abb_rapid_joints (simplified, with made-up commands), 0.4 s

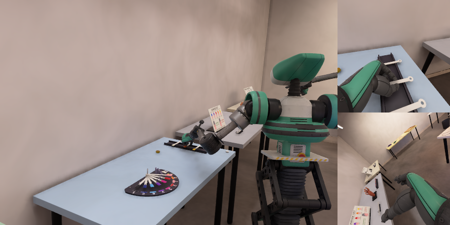R joints 10 137 33 141 -112 66 5, 478 -175 474, 85 40 -34, 38 -92 -12, 96, tips 15 -12 123, 21 106 124, 4 106 125, -13 107 122, -28 104 102. L joints -1 45 9 96 18 -46 83, 536 509 32, 53 -22 -82, -45 -89 -5, 0, tips 15 -35 125, 16 -57 126, 6 -44 70, -10 -41 62, -21 -39 56. Torso joints 221. Base. Camera -1498 676 677, 98 0 -20, 0 -100 4
T_ROB_R: MoveAbsJ [10.2,136.7,32.9,141.1,-112.0,65.7,5.3], v10, fine, tool0;
T_ROB_R: g_MoveTo 96.0;
T_ROB_R: Set_thumb [15.0,-12.0,123.1];
T_ROB_R: Set_index [21.1,105.6,124.2];
T_ROB_R: Set_middle [4.0,106.3,125.3];
T_ROB_R: Set_ring [-12.5,106.7,121.6];
T_ROB_R: Set_little [-28.1,104.4,102.2];
T_ROB_L: MoveAbsJ [-1.2,45.0,9.4,96.1,18.0,-45.5,83.3], v10, fine, tool0;
T_ROB_L: g_MoveTo 0.5;
T_ROB_L: Set_thumb [14.6,-34.6,124.7];
T_ROB_L: Set_index [16.1,-56.7,126.1];
T_ROB_L: Set_middle [6.2,-43.5,69.7];
T_ROB_L: Set_ring [-9.8,-40.8,62.4];
T_ROB_L: Set_little [-21.4,-39.2,56.5];
Set_torso [220.8];
Set_base [0.0,0.0,0.0];

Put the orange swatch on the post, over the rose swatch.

T_ROB_R: MoveAbsJ [10.2,136.7,32.9,141.0,-111.7,65.6,5.0], v10, fine, tool0;
T_ROB_L: MoveAbsJ [-1.1,44.4,9.8,96.3,18.1,-46.0,82.5], v10, fine, tool0;
T_ROB_L: g_MoveTo 0.0;
T_ROB_L: Set_thumb [15.0,-39.3,123.9];
T_ROB_L: Set_index [16.5,-52.5,125.2];
T_ROB_L: Set_middle [6.1,-43.4,70.1];
T_ROB_L: Set_ring [-9.8,-40.5,62.4];
T_ROB_L: Set_little [-21.2,-39.2,56.3];
Set_torso [222.9];
